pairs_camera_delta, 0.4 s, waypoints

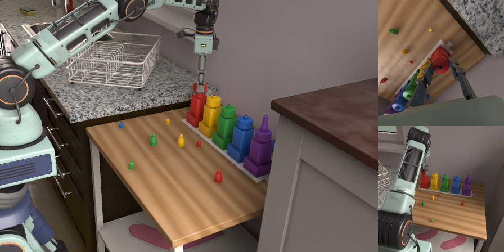R 41 -151 1474, -5 89 46, 3 -46 89, 46. Base. Camera 700, 5 -89 -46

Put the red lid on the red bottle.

position x=-1 y=+12 z=+6 rotation rx=-0.6 ry=+10.2 rz=+5.3 grip=-2 | base forward=+0 left=+0 turn_left=+0.0
